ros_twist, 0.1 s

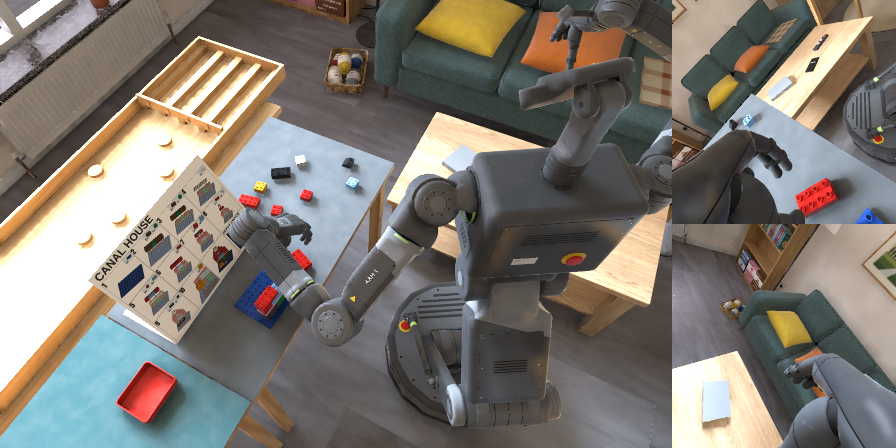R 452 -182 422, 0 0 -100, 100 0 0, 96, tips 15 -12 123, 21 106 124, 4 106 125, -13 107 122, -28 104 102. L 117 538 105, -1 0 -100, -63 78 0, 43, tips 14 -17 124, 24 -76 125, 6 -76 125, -10 -40 66, -22 -39 60. Base. Camera -509 416 1207, 53 1 -85, -5 -100 -4

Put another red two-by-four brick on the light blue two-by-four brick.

right_twist: {linear: {x: 0.003, y: 0.001, z: -0.001}, angular: {x: 0.00, y: 0.00, z: 0.00}}
right_gripper: {position: 0.096}
right_thumb: {thumb_x: 0.000, thumb_y: 0.000, thumb_z: 0.000}
right_index: {index_x: 0.000, index_y: 0.000, index_z: 0.000}
right_middle: {middle_x: 0.000, middle_y: 0.000, middle_z: 0.000}
right_ring: {ring_x: 0.000, ring_y: 0.000, ring_z: 0.000}
right_little: {little_x: 0.000, little_y: 0.000, little_z: 0.000}
left_twist: {linear: {x: 0.008, y: 0.003, z: -0.135}, angular: {x: 0.00, y: 0.00, z: 0.00}}
left_gripper: {position: 0.043}
left_thumb: {thumb_x: 0.000, thumb_y: 0.000, thumb_z: 0.000}
left_index: {index_x: 0.000, index_y: 0.000, index_z: 0.000}
left_middle: {middle_x: 0.000, middle_y: 0.000, middle_z: 0.000}
left_ring: {ring_x: 0.000, ring_y: 0.000, ring_z: 0.000}
left_little: {little_x: 0.000, little_y: 0.000, little_z: 0.000}
cmd_vel: {linear: {x: 0.000, y: 0.000}, angular: {z: 0.00}}
